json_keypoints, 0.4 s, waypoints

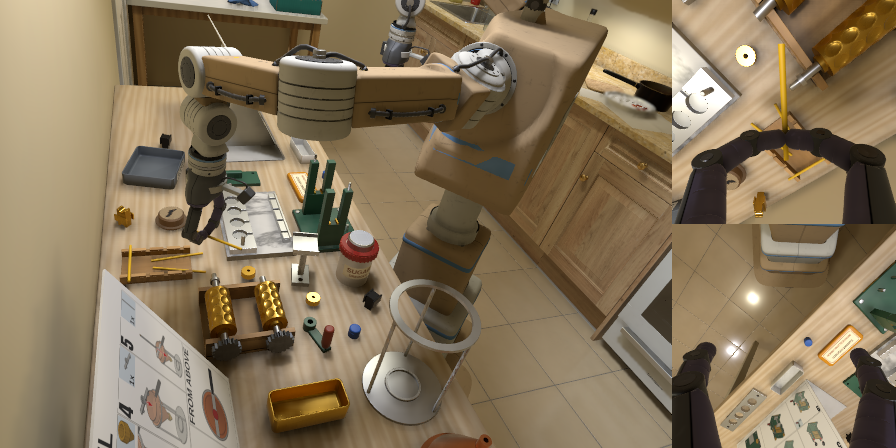R 280 -40 245, 0 0 -100, 0 100 0, 126, tips 0 -74 146, 0 74 147. L 328 532 110, 1 1 -100, -22 97 0, 0, tips 0 9 129, 0 -6 130. Base. Camera -140 1016 671, 33 -73 -59, -83 -52 18
{"right": {"points": [280.9, -39.3, 365.2, 280.4, -112.7, 245.4, 280.5, 33.4, 245.0], "thumb": [0.0, -74.4, 146.1], "index": [0.0, 73.6, 146.7]}, "left": {"points": [326.7, 531.4, 229.9, 325.3, 541.8, 109.9, 329.8, 522.3, 109.9], "thumb": [0.0, 8.8, 129.0], "index": [0.0, -5.9, 130.0]}, "base": [0.0, 0.0, 0.000]}

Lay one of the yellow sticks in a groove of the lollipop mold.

{"right": {"points": [280.9, -39.5, 364.9, 280.5, -112.7, 245.0, 280.6, 33.4, 244.8]}, "left": {"points": [321.3, 478.1, 229.3, 324.8, 487.2, 109.3, 317.2, 468.7, 109.3], "thumb": [0.0, 6.9, 127.9], "index": [0.0, -3.6, 127.6]}}
